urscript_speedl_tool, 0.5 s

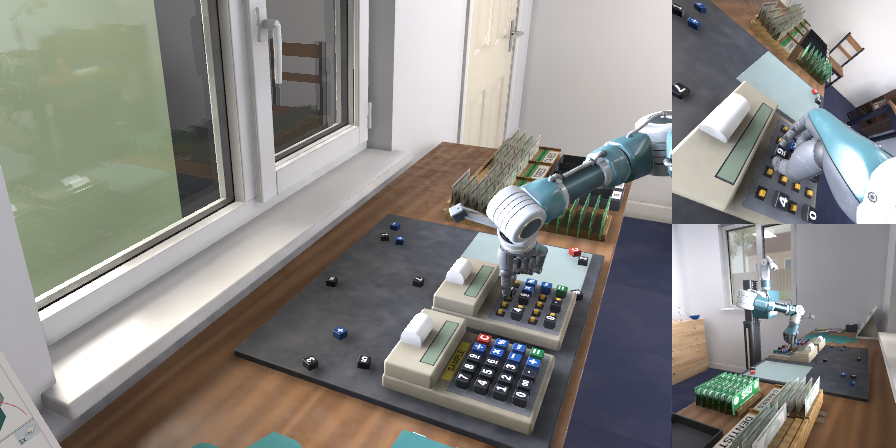R 321 590 996, -1 100 1, 48 0 88, 7, tips 15 31 124, 16 61 125, 7 45 62, -10 42 56, -22 42 51. Base. Camera 1413, -1 42 91, 100 1 0

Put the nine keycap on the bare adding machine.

speedl(in_tool([0.000, 0.000, 0.008, 0.00, 0.00, 0.00]), a=5)
rq_move(255)
set_thumb([0.000, 0.000, 0.000])
set_index([0.000, 0.000, 0.000])
set_middle([0.000, 0.000, 0.000])
set_ring([0.000, 0.000, 0.000])
set_little([0.000, 0.000, 0.000])
set_base([0.000, 0.000, 0.000])
